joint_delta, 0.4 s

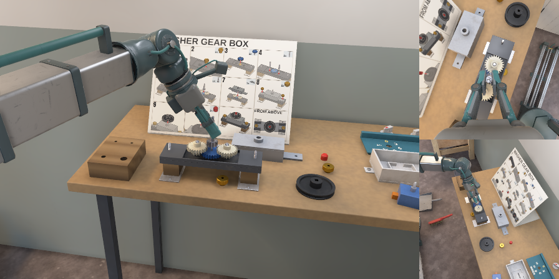R joints 25 94 113 98 -23 -71 -134, 706 -390 124, 20 -49 -85, -93 -38 0, 11. Torso joints 582. Camera -53 -495 507, 87 13 -47, 16 -99 2

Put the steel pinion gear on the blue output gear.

R501491499499502511495489
